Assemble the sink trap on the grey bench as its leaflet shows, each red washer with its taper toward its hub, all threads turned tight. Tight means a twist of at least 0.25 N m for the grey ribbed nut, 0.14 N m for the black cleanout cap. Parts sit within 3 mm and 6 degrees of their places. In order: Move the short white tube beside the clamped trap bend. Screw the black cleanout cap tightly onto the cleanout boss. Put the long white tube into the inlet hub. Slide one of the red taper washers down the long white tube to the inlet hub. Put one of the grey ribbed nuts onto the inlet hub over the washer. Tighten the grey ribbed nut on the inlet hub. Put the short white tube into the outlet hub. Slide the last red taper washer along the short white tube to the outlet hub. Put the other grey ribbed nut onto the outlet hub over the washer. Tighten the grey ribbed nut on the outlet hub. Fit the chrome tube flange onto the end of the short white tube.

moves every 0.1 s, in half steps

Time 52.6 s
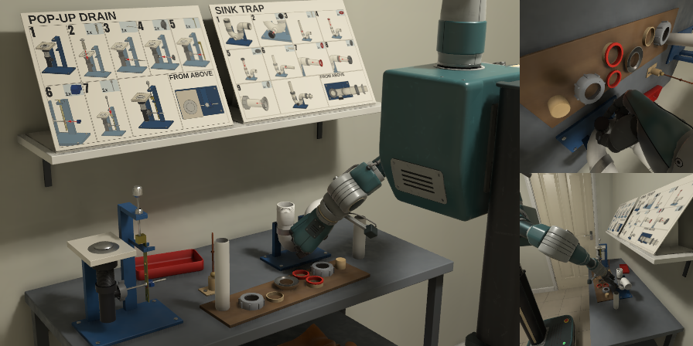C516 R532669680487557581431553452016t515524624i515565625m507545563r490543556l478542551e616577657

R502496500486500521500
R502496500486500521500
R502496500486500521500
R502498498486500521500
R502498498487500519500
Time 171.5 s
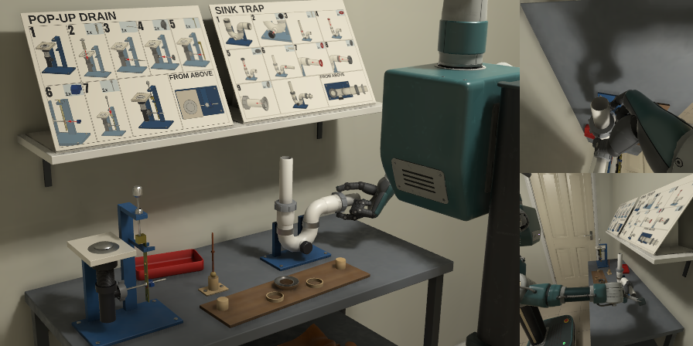C516 R557649705400503503503600495036t516512624i515582625m507545563r489543556l478542551e645609632

Rt500491500i500508500m500499505r500498504l500498503
Rt500493500i500506500m500498507r500499503l501497504
Rm500499507r500498506l501499503
Rm500500506r500500504l501498503
Rt499500500m500501504r500500504l501498503
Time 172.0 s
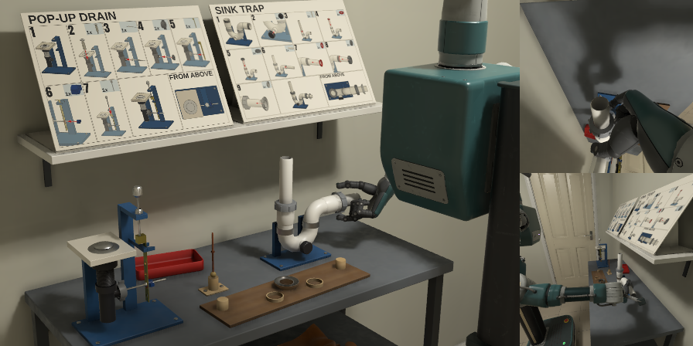C516 R557649705400503503503600495047t516504624i515589625m507543571r490541562l478540555e645609632

Rr500500502l501499503
Rm500500501r500500502
R502496498m500500501r500500502
R507480495500496500500l500500501
R513462491502494500500r500499501l500500501
R519452482
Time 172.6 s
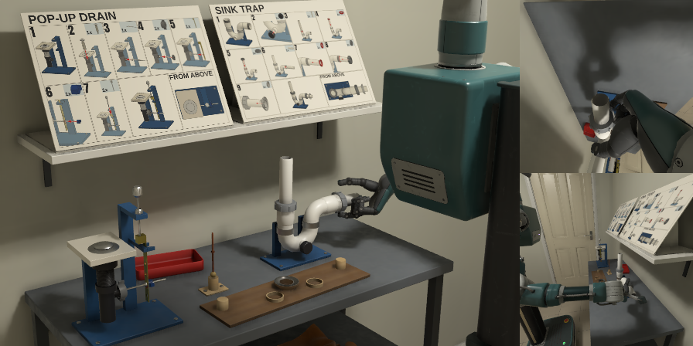C516 R557647705400503502503600495048t515504624i515589625m507544574r490541565l479538558e647608632

R519452474l500501501
R514446479i500493501
R503442495i501491501
R489446515i501491501
R480452524i502492501
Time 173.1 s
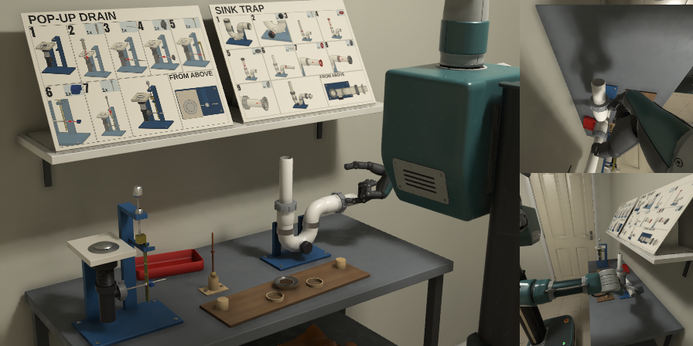C516 R561635701400504501504600496049t515504624i513592625m507544574r490540566l478539560e653603632

R496472499i502495501
R521494463
R531542451i500502500
R519584472i500504500
R485596517
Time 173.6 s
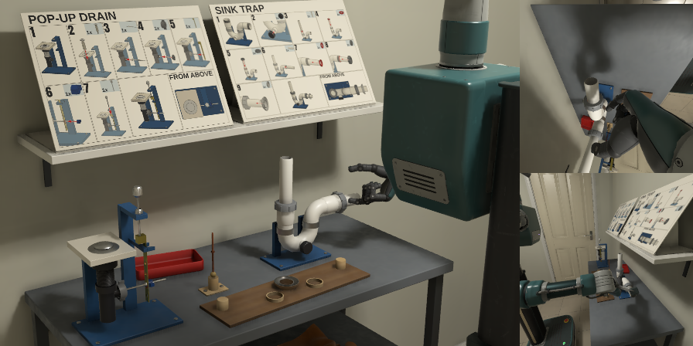C516 R563638698400503501503600496047t515504624i515587626m507544574r490540566l478539560e657604628

R460570553
R463522542
R489482506
R514458479
R523450471500500500500
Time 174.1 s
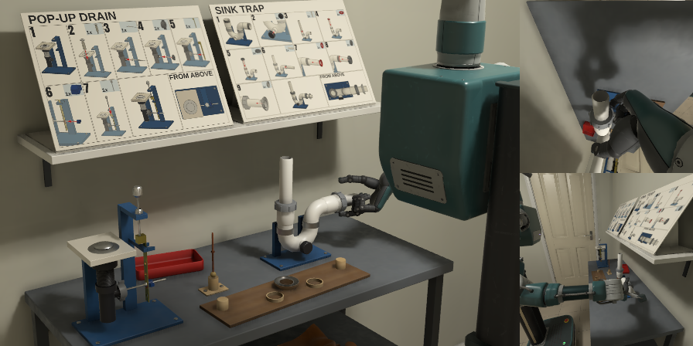C516 R558644704400503501503600496051t515504624i515596625m507544574r490540566l478539560e649607631

R515446481i500493500
R503442495i500491500
R487446515i501491500
R480452524
R498470498i502495501
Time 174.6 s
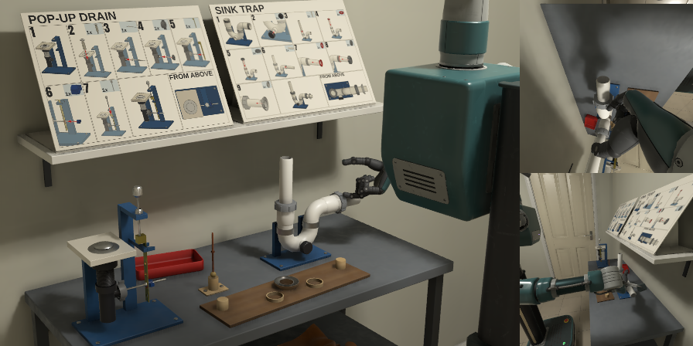C516 R560632703400503501503600496047t515504624i514588625m507544574r490540566l478539560e651603633

R523494463e545484481
R531542453i500502500
R517584472i500504500
R485596517
R460570553
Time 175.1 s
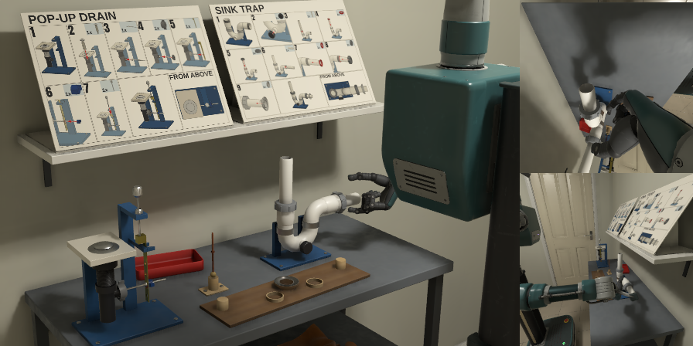C516 R562643699400503501503600496047t515504624i515589625m507544574r490540566l478539560e654606629

R463520542
R489482506
R516458478
R523452471
R515446481i500493501
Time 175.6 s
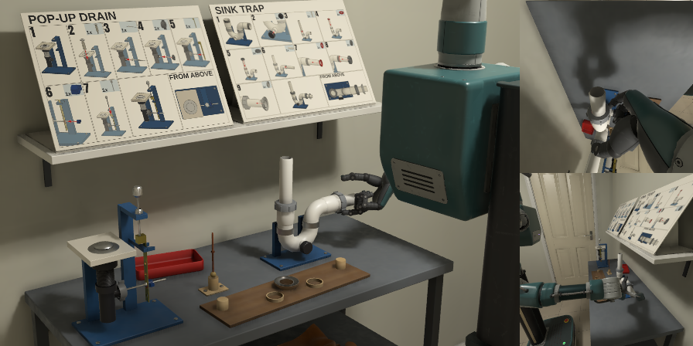C516 R559643703400503500503600496051t515504624i515596625m507544574r490540566l478539560e651606631

R501442496i500491501
R487444515i501491501
R480452524i502492501
R498470498i502495501
R523494463
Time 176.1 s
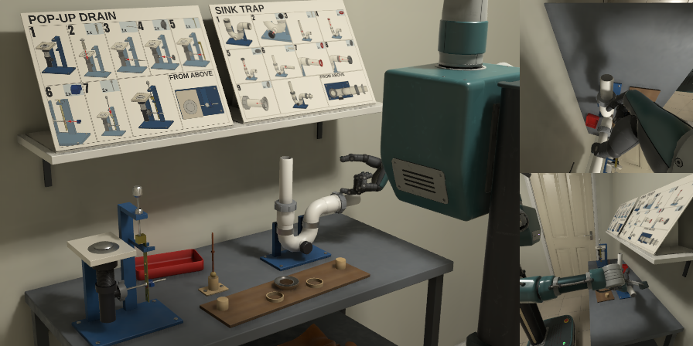C516 R558630704400503501503600496046t515504624i515586626m507544574r490540566l478539560e652602634

R531542453i500502500
R517584472i500504499
R485594517
R459570551
R463522542i500501500
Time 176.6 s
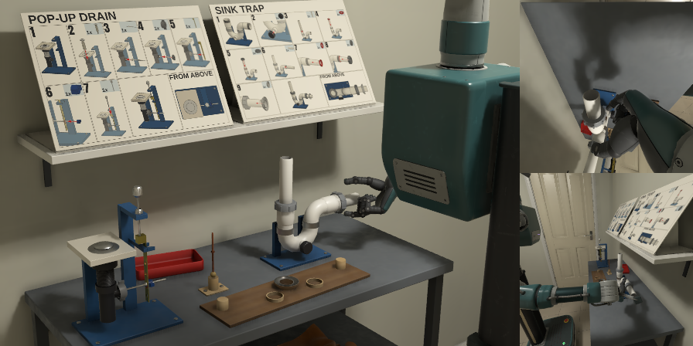C516 R559646703400502500502600496047t515504624i515589625m507544574r490540566l478539560e648608631

R489482506
R516458480
R523452471
R515446481i500493501
R501442496i501491501
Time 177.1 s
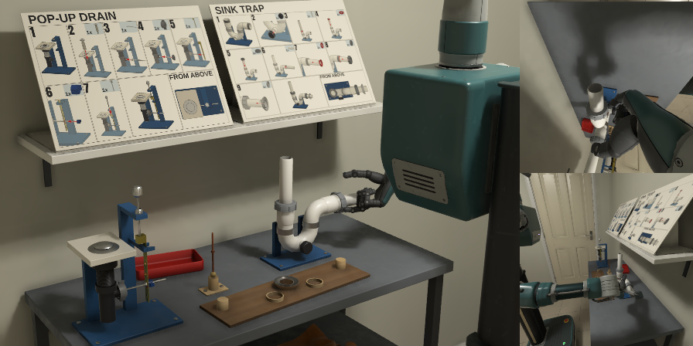C516 R560640701400503501503600496050t515504624i514595624m507544574r490540566l478539560e653605631

R487444515i501491501
R480452524i502492501
R498470498i502495501
R523488463e545482481
R530496455i500502500
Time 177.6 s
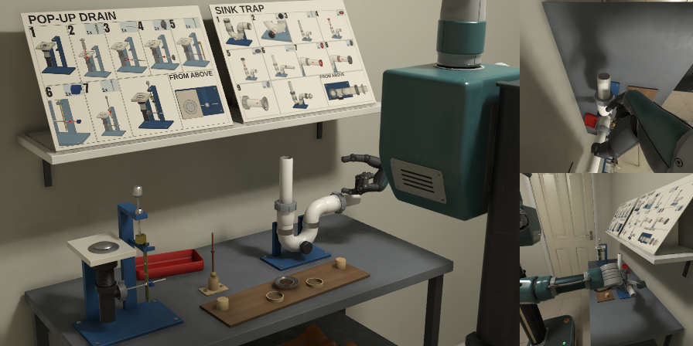C516 R560630701400503501503600496046t515504624i515585626m507544574r490540566l478539560e656601632

Ri500504500
R499500494
hold
hold
hold
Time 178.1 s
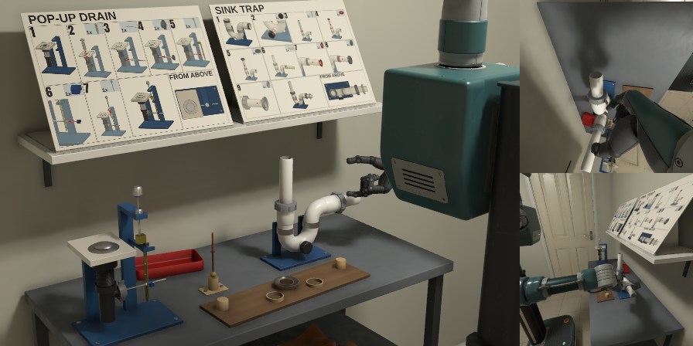C516 R562630698400503501503600496047t515504624i515589626m507544574r490540566l478539560e658600630

hold
R501498496
R501498496
hold
hold
R503546493
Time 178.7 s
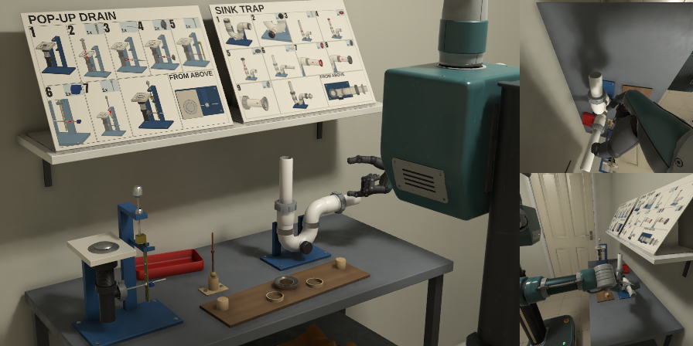C516 R562630698400503501503600496047t515504624i515589626m507544574r490540566l478539560e659600630

R501590496
R482600522
R461564551
R467516537
R493478504
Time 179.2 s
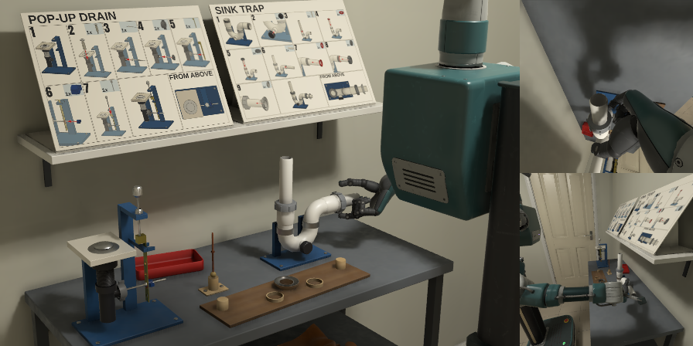C516 R557647705400502500502600495048t515504624i515589626m507544574r490540566l478539560e645608632

R516456478
R521450471
R513446483i500492500
R502442498i501491500
R487446515i501492500
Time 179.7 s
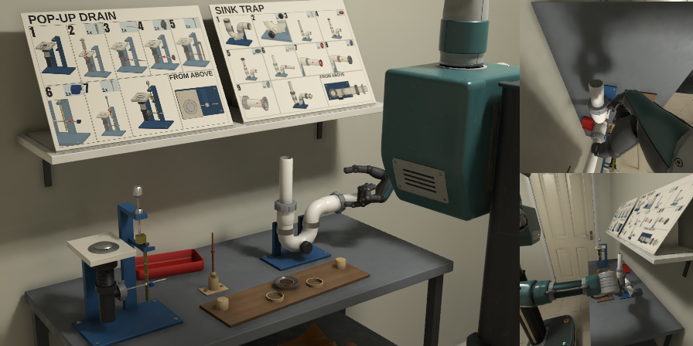C516 R560636701400503501503600495049t515504624i514591625m507544574r490540566l478539560e654603631

R482454522
R501472494i501496501
R524498458i501499501
R531546453i500503500
R516588476
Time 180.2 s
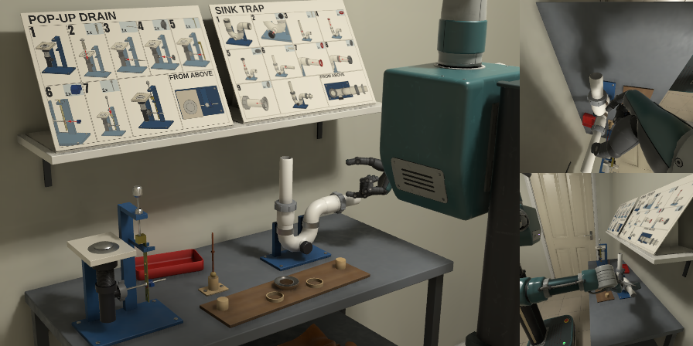C516 R561631699400503501503600496046t515504624i515586626m507544574r490540566l478539560e658602630

R482594522
R458566553
R465516540
R493480504
R516454478
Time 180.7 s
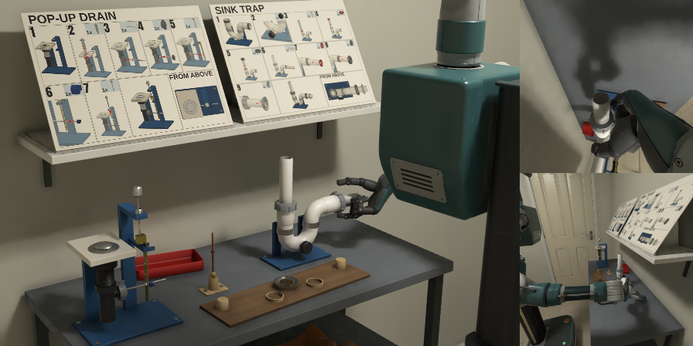C516 R557646704400503500503600495050t515504624i515594625m507544574r490540566l478539560e647608632

R521448471i500495501
R513444481i500491502
R500444498i501491502e516474511
R487448515i501492501
R482454522i502493500
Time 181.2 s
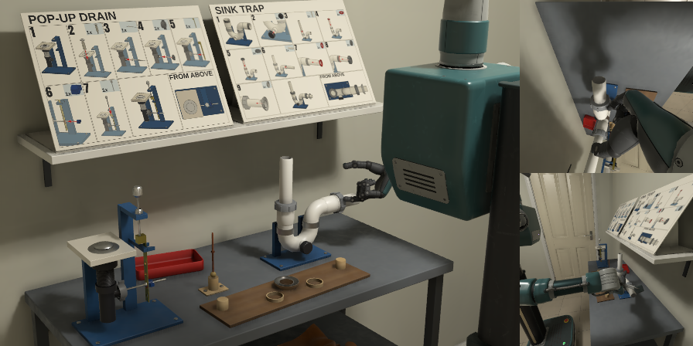C516 R560633702400503501503600496047t515504624i514589626m507544574r490540566l478539560e653602632

R501474494
R524498458i501499500
R531548453i500504500
R516586476
R482594522
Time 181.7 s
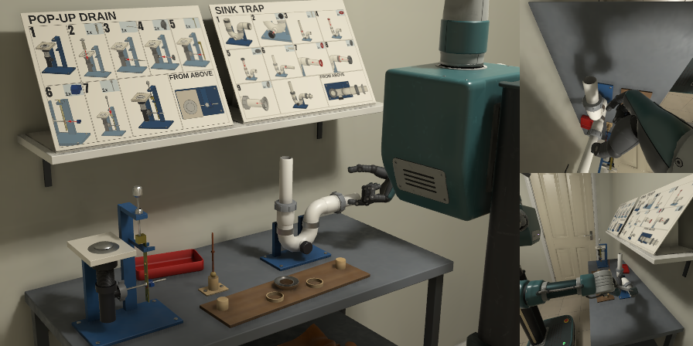C516 R563639697400503501503600496047t515504624i515588626m507544574r490540566l478539560e657604629

R458566553
R465516540
R493480504
R516454478i500499500
R521448471
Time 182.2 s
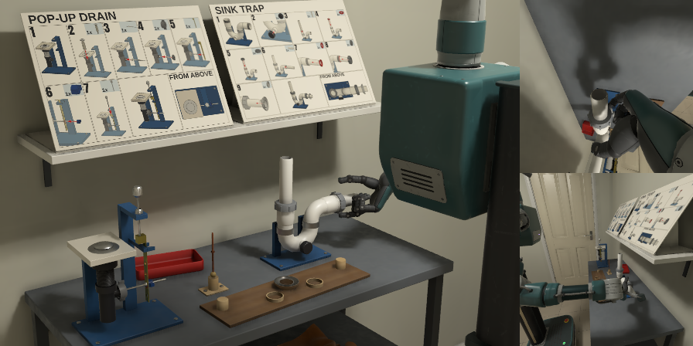C516 R558644703400503500503600495052t515504624i514598624m507544574r490540566l478539560e649607631

R513444481i501490501
R502444498i501489501
R487448517i501491501
R482454522
R501474494i502495501
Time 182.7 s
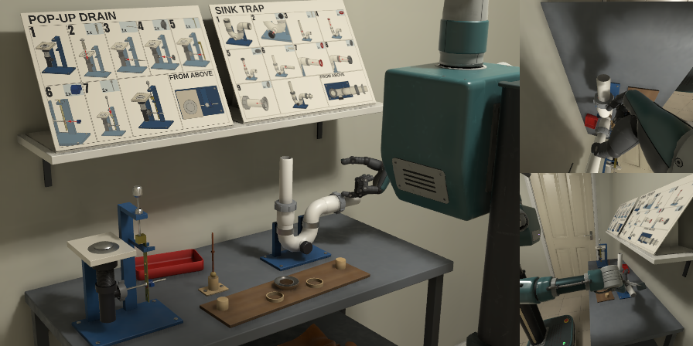C516 R559632703400503501503600496047t515504624i514588625m507544574r490540566l478539560e652602633

R526498458i501500500
R531546453i500504500
R514588477
R480596520
R458566553
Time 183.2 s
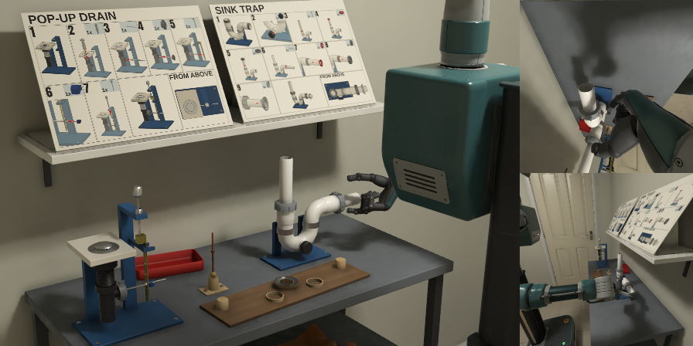C516 R562641697400503501503600496047t515504624i515588626m507544574r490540566l478539560e653607629

R467516539
R493478504
R516454478i500499500
R521448471
R513444481i501489501e535472501
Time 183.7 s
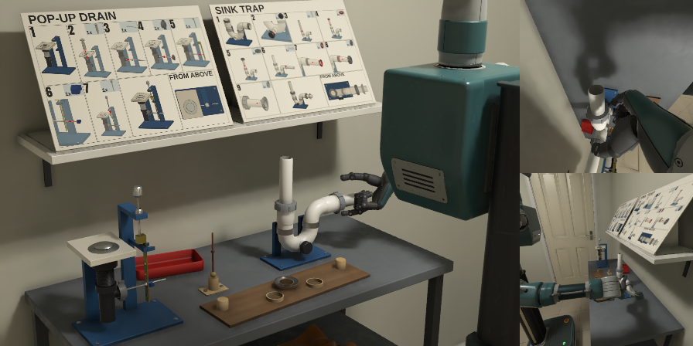C516 R559642702400503500503600495052t515504624i514598624m507544574r490540566l478539560e651606631

R502444498i501489501
R487448517i501491501
R482454522i502493501
R501472494
R524492458i501500500
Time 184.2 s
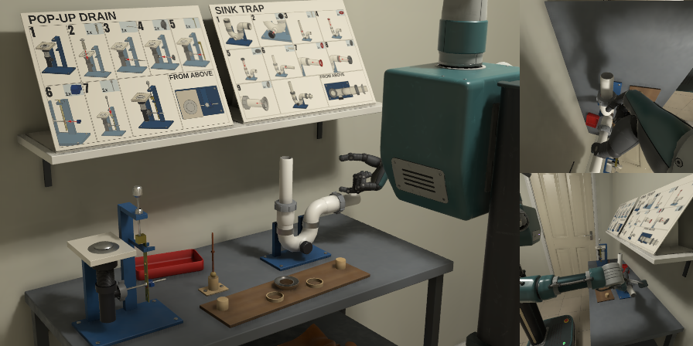C516 R558630703400503501503600496045t515504624i516584626m507544574r490540566l478539560e653601633

R528500456i500504500
R514498477i499505500
hold
hold
hold
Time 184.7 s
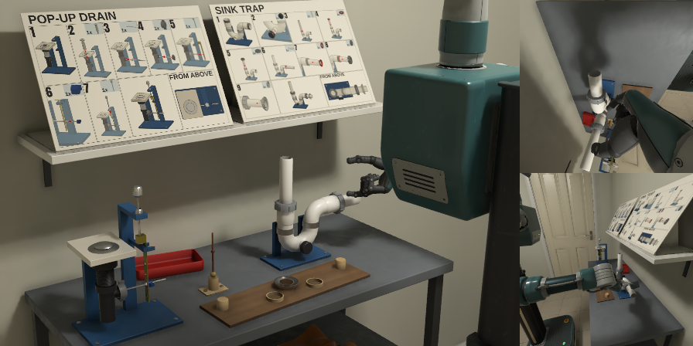C516 R562630697400503501503600496048t515504624i515589626m507544574r490540566l478539560e659600630

hold
R503546493
R501590496
R482600522
R463564550
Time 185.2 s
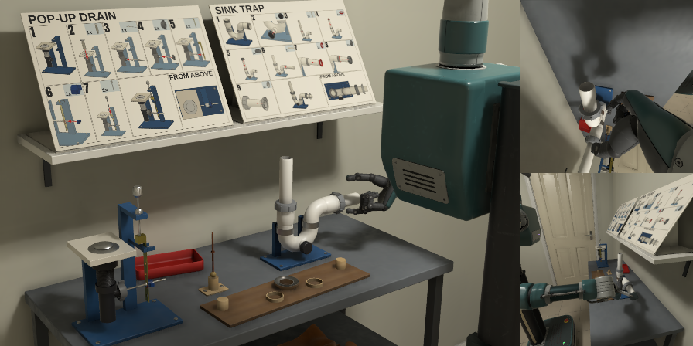C516 R561643699400503500503600496048t515504624i515589626m507544574r490540566l478539560e653606629

R467516539
R491480504
R514456479
R521448471i501494500
R513446481i501492500
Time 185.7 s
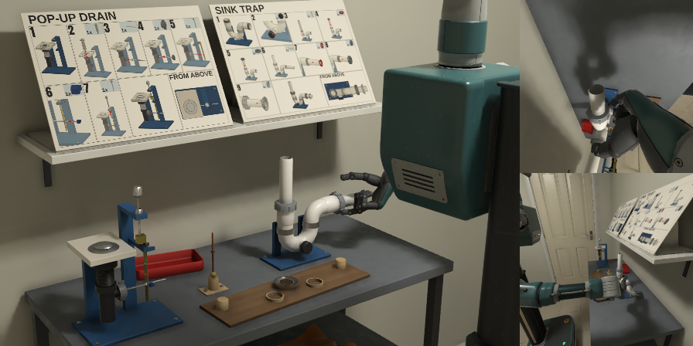C516 R559641701400503501503600496051t515504624i514596625m507544574r490540566l478539560e652606631

R499444496i501490500
R487444517i502489501
R482456522
R500470498
R520490467i505486502
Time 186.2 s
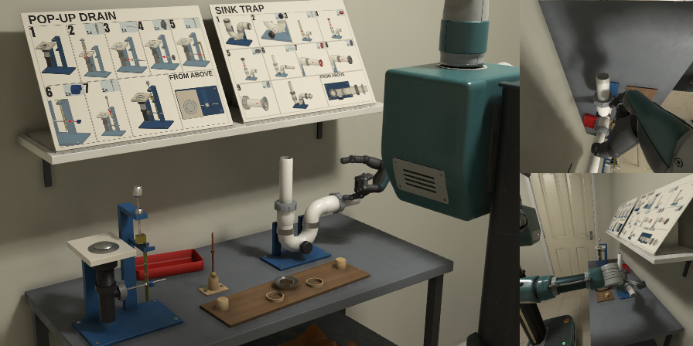C516 R559631702400504500504600494053t515504624i512600623m507544574r490540566l478539560e653602633

R525540460i505482503
R515590473i500499501
R491600506i499505500
R474578532
R467542539505500503500
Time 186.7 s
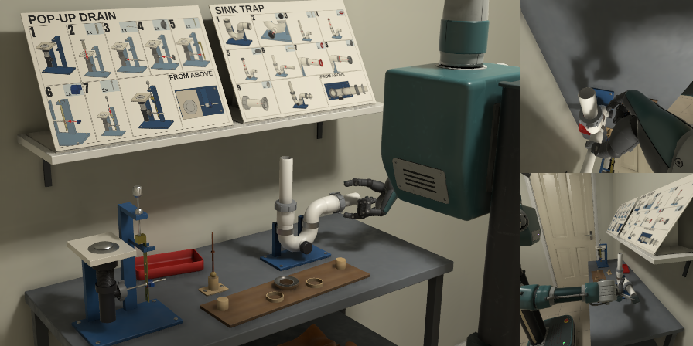C516 R560647700400503500503600496047t515504624i515588626m507544574r490540566l478539560e650608629

R472516532509500504500
R485500517
R495498503504502501500t500503500i500497500
R502498498t500505500i500495500
Rt500505500i500495500
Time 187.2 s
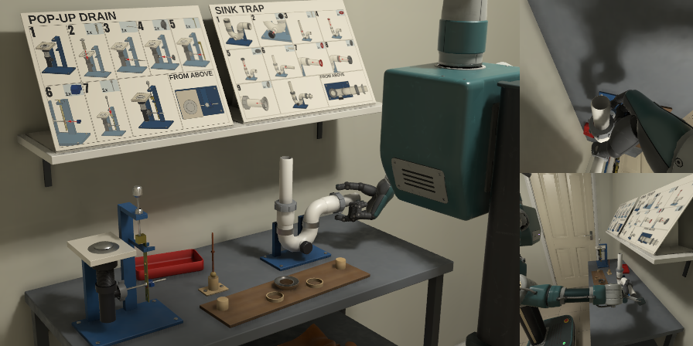C516 R556649705400500501500600500044t515506624i515586625m507544574r490540566l478539560e644611631

Rt500505500i500495500
R500498498t500504500i500495500
Rt500504500i500495500
Rt500504500i500495500
Ri500501500
Rt500504500i500495500
Rt501514499i501485498m500500497r500501498l501500498
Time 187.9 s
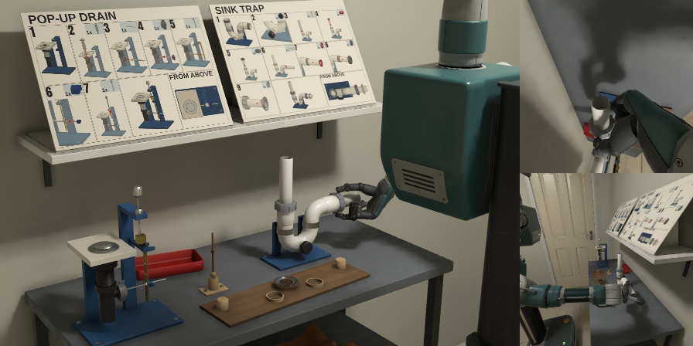C516 R556649705400500501500600500034t515513624i515580626m507544574r490540566l478539560e644611631

Rt502523496i503475495r500500497
Rt502525495i503474494m500500497l501500497
Rt502527495i503473494m500500497r500500497
Rm500500497r500500497l501500498
Rm500500497l501500498
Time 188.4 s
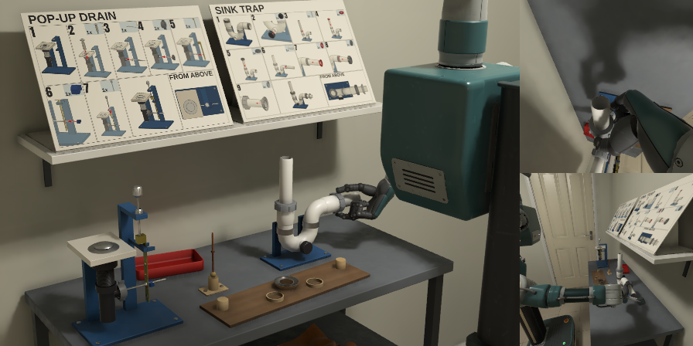C516 R556649705400500501500600500032t515514625i514578625m507544568r490540561l479539555e644611631

Rt502527494m500500497r500500497l500500498
hold
Rm500500497r500501497l500500498
hold
Rm500500497r500501498l500501498
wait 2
Rm500501499r500501499l500501499
hold
R498498498
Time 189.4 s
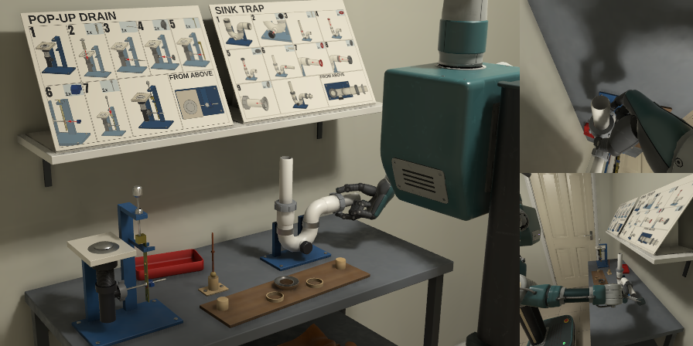C516 R556649705400500501500600500032t514515624i514578625m507545562r490542556l478541551e644611631

Rr499502499
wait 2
R498498498491500494500
R498496498481500487500
R498496498476500484500
R497496496476500482500
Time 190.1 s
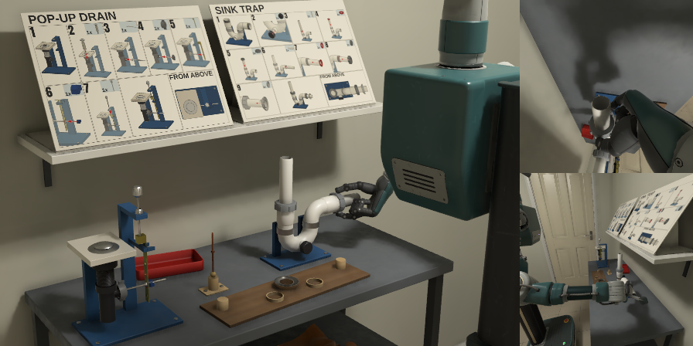C516 R556649705400505501505600492032t512515624i515578625m507545562r489543556l478541551e643608634

R499496496476498482500
R499498496476498482500t508526495
R497498496481500485500
R497498496487500488500t511526495
R497500495490500492500
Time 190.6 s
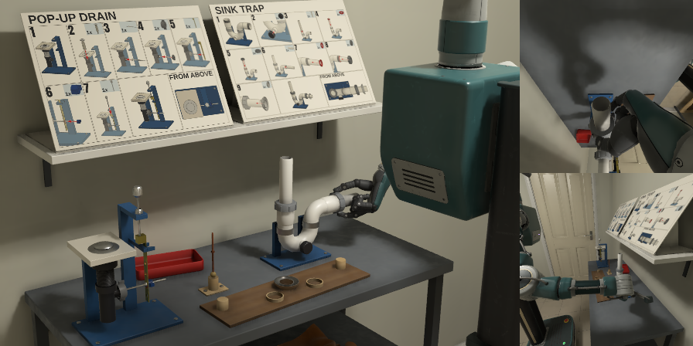C516 R556649705402518499518595474030t512516624i516577626m507545562r489543556l478541551e638605639

R499498494491500494500
R499498494491498494500
R499498494490498492500
R497496495485500487500
R497496496480500484500t509525495
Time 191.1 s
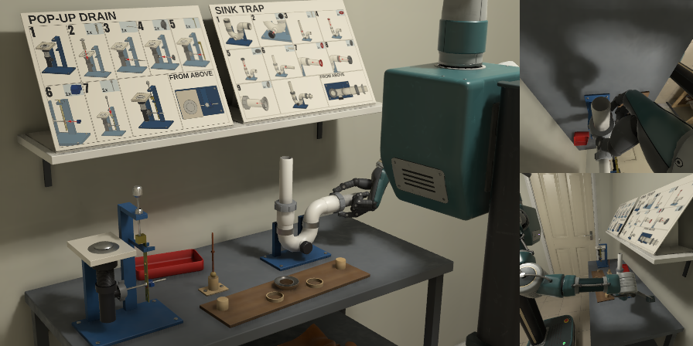C516 R556649705402522497522592468030t512516624i516577626m507545562r489543556l478541551e636603641

R497496496481500485500
R499498496486500491500
R499498494490500492500t511525495
R499498494490500492500
R501498496502500502500
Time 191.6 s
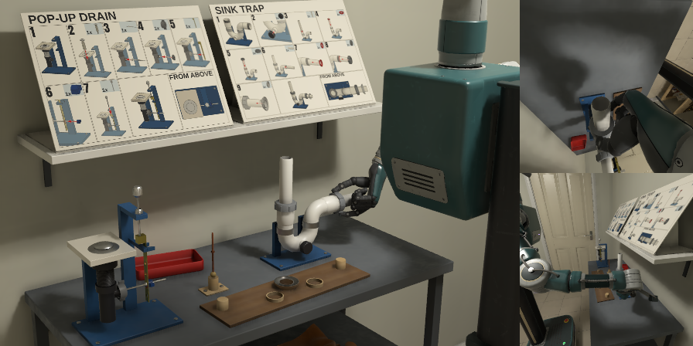C516 R556649705405530494529586458030t511516624i517577626m507545562r489543556l478541551e631601644

Rt512525495
R501498496
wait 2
Rt507517498i500483497
Rt502504500i500496500
Rt500499500i500501500
Rt500499500i500501500
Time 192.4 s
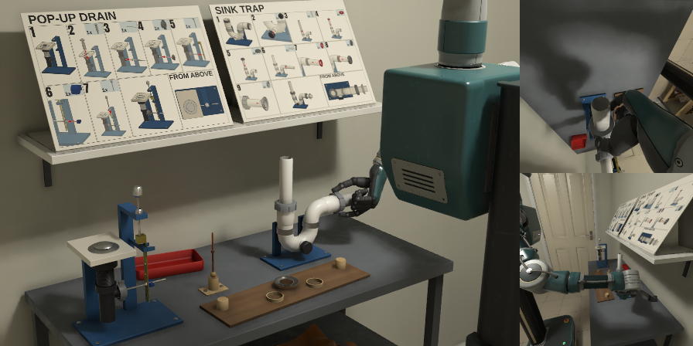C516 R556649705404528495528587460033t512514624i517578626m507545562r489543556l478541551e632601643

Rt501498500i500502500
Rt501498500i500502500
Rt501493500i499506500m500499503r500499502l500500502
Rt501494500i499507500m500499507r501496504l501497503
Rt501496500i498505499m500499509r500499505l501498505
Rt501499500r500499503l500499502
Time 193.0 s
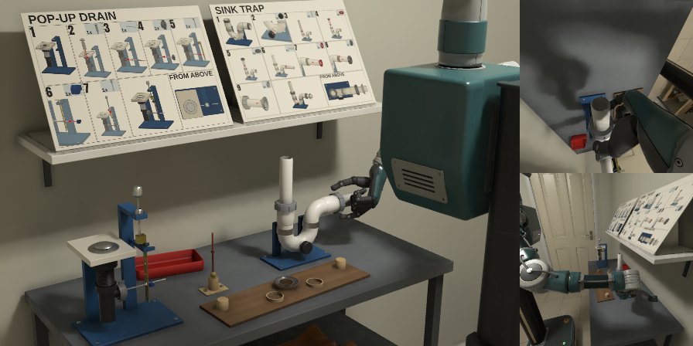C516 R556649705404528495528587459042t514508624i516586626m507543569r490540559l478539554e632601643

Rt501500500m500500505r500501505l500500502
Rl501500502
Rl501500502
Rr500500502l501500502
R504494491l500500502
R518482476r500499501
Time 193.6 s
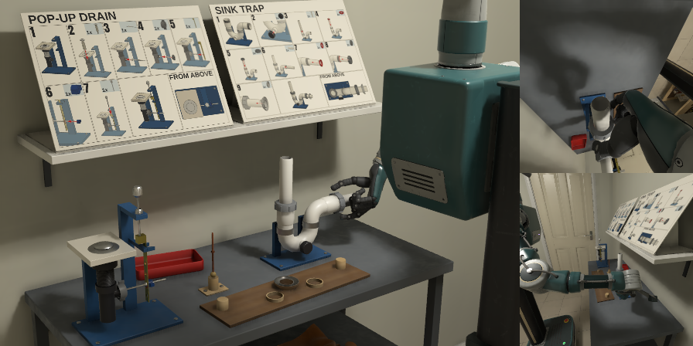C516 R556648705404528495528587459043t515507624i515586625m507543574r490541565l479539558e633601643

R529472460502498500500t500498500i500502500r500499501
R530472445513490502500l500500501
R517480440523478504500
R495494446538466505500
R479504457548458505500
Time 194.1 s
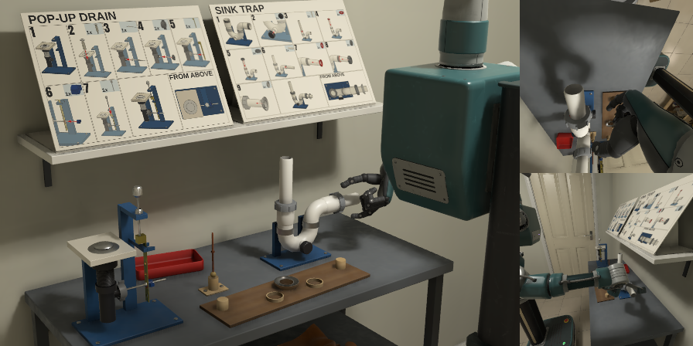C516 R561644693405528487531592477045t515506624i515588625m507543574r490540566l478539560e648601637

R472510463554454506500
R472510463554452506500
R474512460554452506500
R472510461556452505500
R472510461556454505500
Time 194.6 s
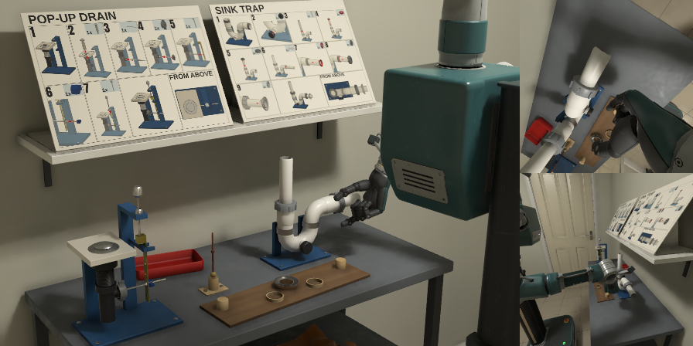C516 R554647683415537464525591534045t515506624i515588625m507543574r490540566l478539560e651602634

R470508461554454506500
R471510459554454504500
R469510459554454506500
R471510459554454506500
R469510457554454506500
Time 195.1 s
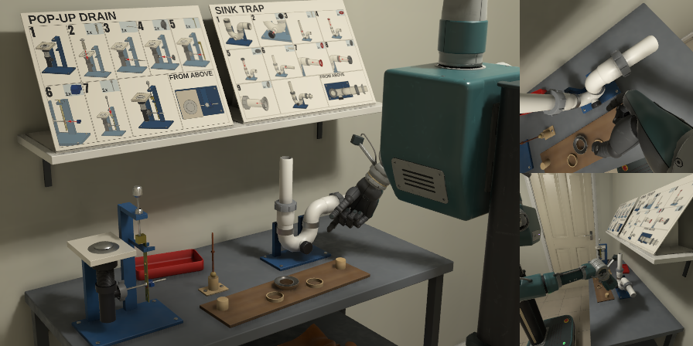C516 R548651674429553453501567574045t515506624i515588625m507543574r490540566l478539560e652604632

R464512450554454506500e503506493
R454518434554454506500
R442526412554454506500
R432532395552454506500
R430532396550458504500
